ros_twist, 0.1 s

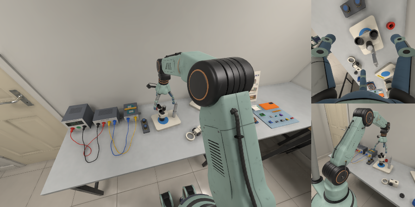R 550 35 1009, -2 2 -100, 65 -76 -3, 140, tips 0 -78 147, 68 39 147, -68 39 147. Base. Camera 54 192 1498, 70 -16 -70, -22 -98 0

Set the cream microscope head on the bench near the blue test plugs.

twist: {linear: {x: 0.031, y: -0.065, z: -0.025}, angular: {x: -0.07, y: -0.01, z: -1.38}}
gripper: {position: 0.141}
thumb: {thumb_x: 0.000, thumb_y: 0.000, thumb_z: 0.000}
index: {index_x: 0.000, index_y: 0.000, index_z: 0.000}
middle: {middle_x: 0.000, middle_y: 0.000, middle_z: 0.000}
cmd_vel: {linear: {x: 0.000, y: 0.000}, angular: {z: 0.00}}
